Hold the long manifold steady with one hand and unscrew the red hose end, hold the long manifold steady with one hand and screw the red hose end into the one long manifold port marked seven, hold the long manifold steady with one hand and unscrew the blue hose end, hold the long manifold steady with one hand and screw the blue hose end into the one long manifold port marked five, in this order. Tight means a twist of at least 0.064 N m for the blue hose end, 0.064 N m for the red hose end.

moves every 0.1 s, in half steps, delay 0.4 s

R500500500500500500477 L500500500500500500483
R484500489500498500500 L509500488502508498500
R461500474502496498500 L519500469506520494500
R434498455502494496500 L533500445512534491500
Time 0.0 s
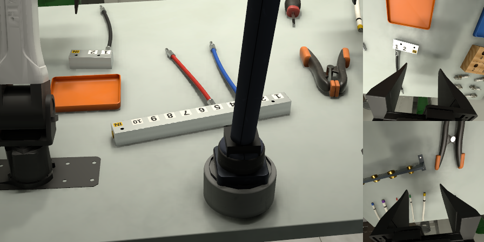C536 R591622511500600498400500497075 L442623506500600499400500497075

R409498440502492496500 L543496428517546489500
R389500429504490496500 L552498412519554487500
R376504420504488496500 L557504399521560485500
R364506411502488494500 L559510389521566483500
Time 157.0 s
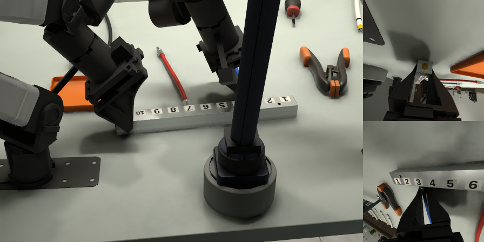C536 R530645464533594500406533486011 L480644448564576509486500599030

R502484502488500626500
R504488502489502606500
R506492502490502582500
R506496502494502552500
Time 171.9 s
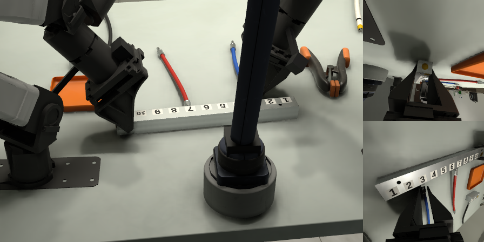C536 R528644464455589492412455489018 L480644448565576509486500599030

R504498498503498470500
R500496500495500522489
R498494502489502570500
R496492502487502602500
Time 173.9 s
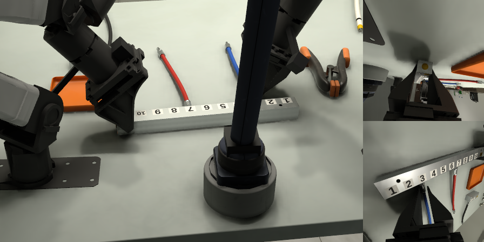C536 R528644464455589492412454489018 L480644448565576509487500599030

R504500496503498470500
R500498498495500524489
R498498500489502570500
R492494500487502604500
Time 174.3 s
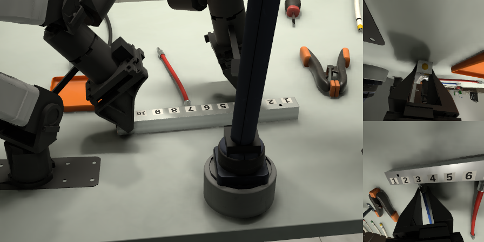C536 R529645464527596501404526487018 L480644448565576509486500599030

R490492502486500623500
R494488502486500633500
R498486502488500632496
R502486500490500624500
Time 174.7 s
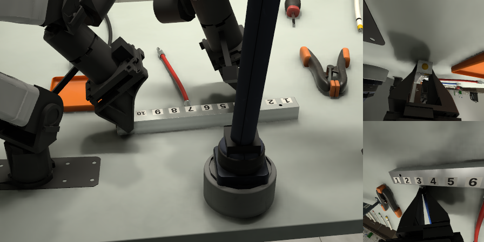C536 R530645463527596499405527487011 L480644448565576509486500599030

R506490500491502604500
R506492498492502580500
R504492500499500528500
R500492502507498478510
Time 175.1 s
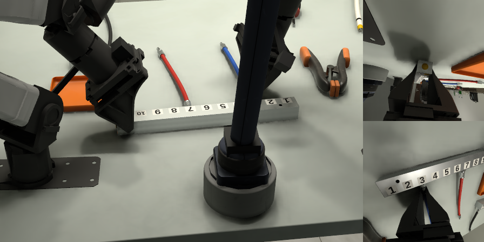C536 R529644464454589491412454489010 L480644448565576509486500599030

R500498502511498432508
R502502500513498402500
R502508496514498381500
R506508494516496369500
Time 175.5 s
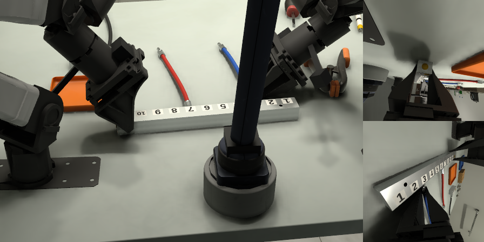C536 R529643464419557488444418493010 L480644448565576509487500599030

R508508492516496367500
R510506492516496373500
R510502492515496393500
R506500494512496418500
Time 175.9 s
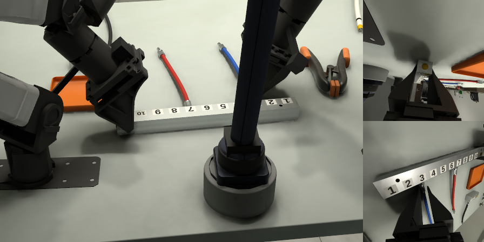C536 R528644464455589492412454489018 L480644448565576509487500599030

R502498496503498470500
R498498498495502524489
R496496500489502570500
R490498502487502604500
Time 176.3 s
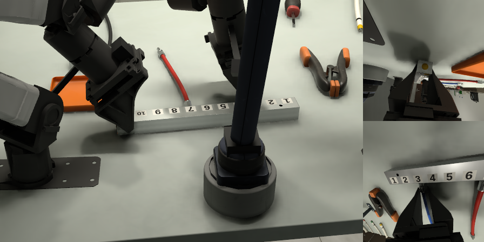C536 R529645464527596501404526487018 L480644448565576509487500599030

R490494504486500623500
R492490504486500633496
R496490502488500632500
R500490500490500624504
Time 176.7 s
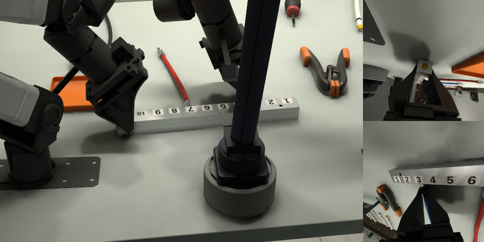C536 R530645464527596500405527487010 L480644448565576509487500599030

R502494500491500606500
R504498500490502582500
R504500500494502550500
hold
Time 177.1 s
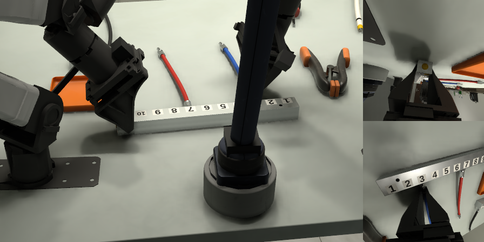C536 R529644464455589491412454489010 L480644448565576508486501599030

R502502500500500508500
hold
hold
hold
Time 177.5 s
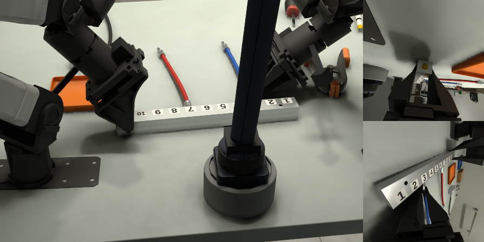C536 R529643464416553487447415494010 L480644448565576509486501599030

R498498498505498478510
R498496496510498454508
R498498498514498421500
R500502496515498399500
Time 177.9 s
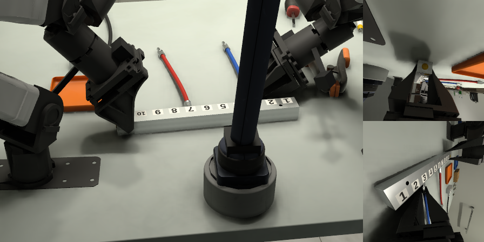C536 R529643464415551487450414495010 L480644448565576509486501599030

R504508496516498379500
R506508494516496369500
R508508494516496367500
R508506492516496375500
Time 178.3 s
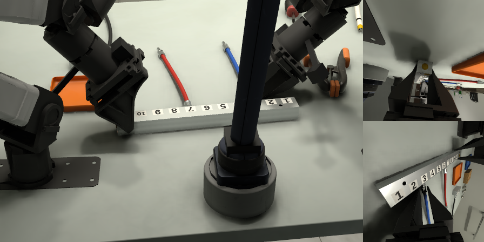C536 R529643464428569489432427492018 L480644448565576508486501599030

R510502490515496395500
R506500492512496418500
R502498496503498472500
R498498500495500522489
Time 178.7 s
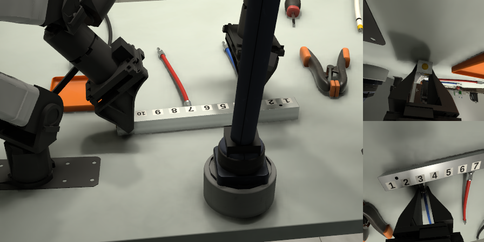C536 R529645464493600496401493487018 L480644448565576509486501599030

R496496502489502570500
R494492502487502602500
R490492504486502623500
R492488504488500634500
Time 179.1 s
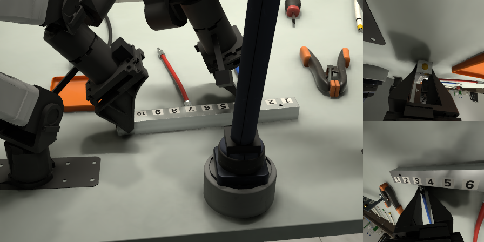C536 R530645463541591503410541487018 L480644448565576509486501599030

R498486504488500634496
R502486502490500626500
R504490502491502604500
R506494502492502576500
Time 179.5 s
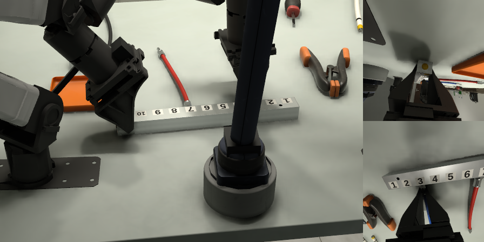C536 R530645463502600496401502487010 L480644448565576508486501599030

R504494502501500528500
R500494504509498478510
R500500502511498432508
R500504500513498400500
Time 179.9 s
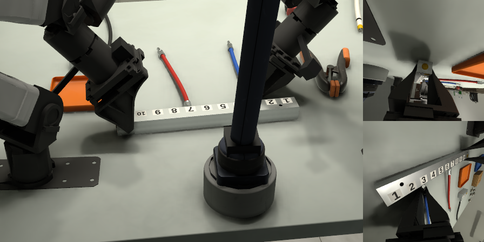C536 R529644464428568488433427492010 L480644448565576508486501599030

R502506496516498381500
R506508494516496369500
R510508492516496367500
R510504492516496375500
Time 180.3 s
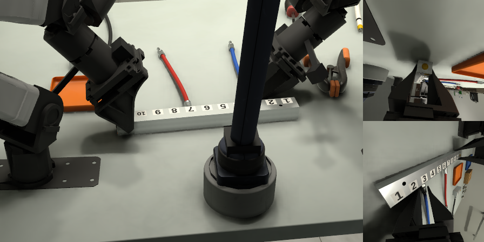C536 R529643464424564488436423492019 L480644448565576509486501599030

R510502492515496395500
R506500494512496418500
R502500496503498472500
R498498498495500522489
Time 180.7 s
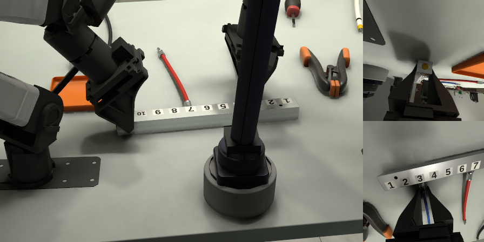C536 R528645464493600496401493487018 L481644448565576509486501599030

R496496500489502570500
R488496501487502604500
R490492502486500623500
R492490502488500632496
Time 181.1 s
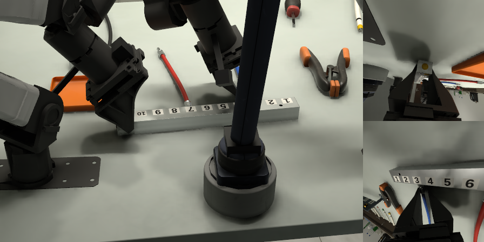C536 R530645463541591503410541487018 L481644448565576509486501599030

R496488502488500632500
R500488500488500626500
R504490498489500606500
R506494498492502580500
